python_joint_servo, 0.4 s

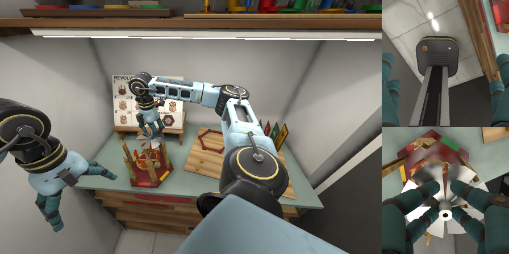R joints 89 72 -81 98 -89 97 29, 466 -385 1054, 0 0 -100, -100 5 0, 11, tips 18 -14 131, 19 13 131, -19 14 132, -19 -14 131. L joints 99 2 -82 84 -82 99 -6, 403 -82 1114, 0 0 -100, 0 -100 0, 112, tips 19 66 131, 19 -66 131, -19 -66 131, -19 66 131. Torso joints 747. Base. Head -60 39. Camera 96 -79 1458, 39 -67 -64, -86 -50 0
right.servo_j([1.549, 1.259, -1.420, 1.715, -1.561, 1.699, 0.501])
right.gripper.move(0.011)
right.move_thumb(0.018, -0.014, 0.131)
right.move_index(0.019, 0.013, 0.131)
right.move_middle(-0.019, 0.014, 0.132)
right.move_ring(-0.019, -0.014, 0.131)
left.servo_j([1.732, 0.030, -1.433, 1.467, -1.424, 1.728, -0.111])
left.gripper.move(0.112)
left.move_thumb(0.019, 0.066, 0.131)
left.move_index(0.019, -0.066, 0.131)
left.move_middle(-0.019, -0.066, 0.131)
left.move_ring(-0.019, 0.066, 0.131)
torso.move(0.747)
base.move(0.000, 0.000, 0.000)
head.move(-1.044, 0.684)

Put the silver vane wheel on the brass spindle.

right.servo_j([1.552, 1.259, -1.418, 1.728, -1.561, 1.703, 0.514])
right.move_index(0.019, 0.014, 0.131)
right.move_middle(-0.019, 0.005, 0.128)
right.move_ring(-0.019, -0.005, 0.128)
left.servo_j([1.732, 0.044, -1.431, 1.487, -1.422, 1.727, -0.105])
base.move(0.001, -0.034, 0.099)
head.move(-1.041, 0.685)
